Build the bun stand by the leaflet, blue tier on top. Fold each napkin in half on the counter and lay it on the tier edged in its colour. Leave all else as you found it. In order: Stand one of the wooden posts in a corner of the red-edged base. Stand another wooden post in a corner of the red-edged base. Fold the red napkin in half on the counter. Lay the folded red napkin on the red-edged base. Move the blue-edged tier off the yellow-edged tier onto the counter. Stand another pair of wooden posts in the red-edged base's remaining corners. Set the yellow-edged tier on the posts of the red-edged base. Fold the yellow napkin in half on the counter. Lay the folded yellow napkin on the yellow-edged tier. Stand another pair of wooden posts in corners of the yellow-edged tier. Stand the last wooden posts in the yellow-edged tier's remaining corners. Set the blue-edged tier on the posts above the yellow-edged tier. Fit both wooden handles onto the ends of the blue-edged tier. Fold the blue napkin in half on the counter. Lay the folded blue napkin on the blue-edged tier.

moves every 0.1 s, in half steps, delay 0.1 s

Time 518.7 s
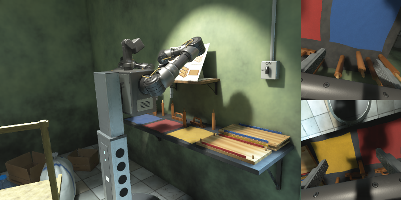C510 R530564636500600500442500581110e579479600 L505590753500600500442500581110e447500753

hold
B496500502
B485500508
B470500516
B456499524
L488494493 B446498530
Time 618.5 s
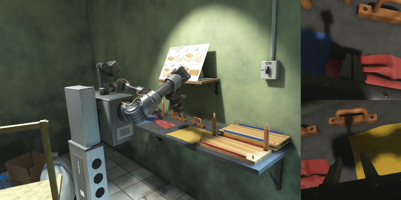C510 R561612662540587529558500419041e550525591 L522629719543586527553500415002e437543708

R475530551497500505500 L500498500500498500500
R472532547497500505500
R473532545497500505500 L500498500500498500500
R473532545
R475530544499500502500
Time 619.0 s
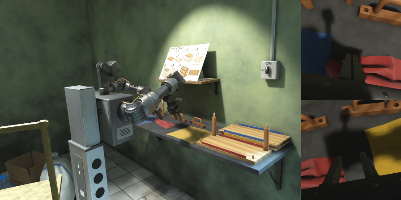C510 R554621675536590526558500419041e543533604 L522628719542586527554500416002e437543707

R473530545497500503500
R474530542497500505500
R477530535
R484526525499500502500
R491522513
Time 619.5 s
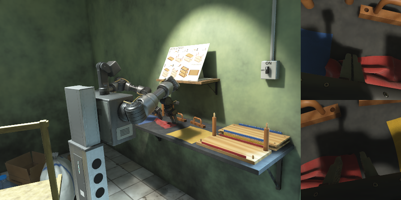C510 R548629685533591524558500419041e535541613 L522628719542586527554500416002e437543707

R499516504
R500516500
R500516500
R500512500
R500508500 L500500500
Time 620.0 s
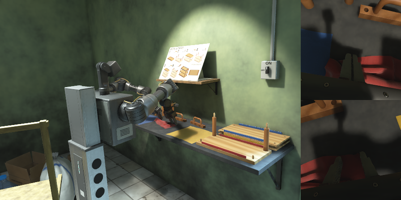C510 R548632685533592523558500418041e534544614 L522628719542586527554500416002e437543707

R500508500
hold
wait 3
L502502501
hold
hold
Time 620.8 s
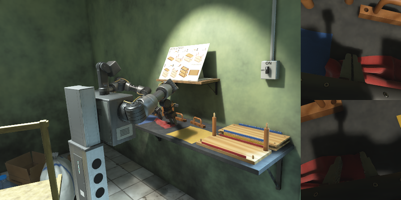C510 R548632685533591524558500418041e534544614 L522628719542586527554500416002e437543707

hold
R500508500500500500493
hold
hold
hold
hold
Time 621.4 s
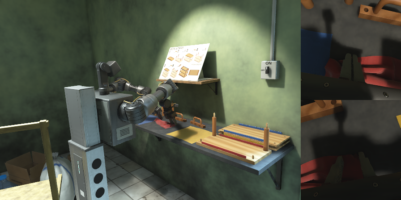C510 R548632685534591524558500418035e534544614 L522628719542586527554500416002e437543707

hold
R500508500501500502494
hold
R499508502
R499508502
R499508502498498501494
